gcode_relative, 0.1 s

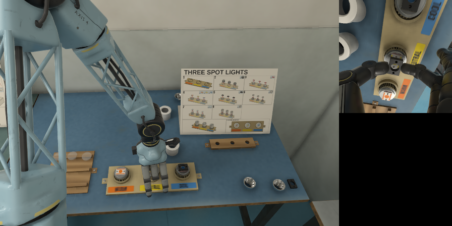R 470 -184 62, 2 0 -100, -99 -16 -2, 21, tips 0 -24 158, 30 94 176, 0 20 159, -30 95 176. Base. Camera -16 -194 873, 69 -7 -72, -8 -100 2

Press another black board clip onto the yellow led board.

G91 G1 X0.0 Y0.0 Z0.0 A0.0 B0.0 C0.0 S6.6
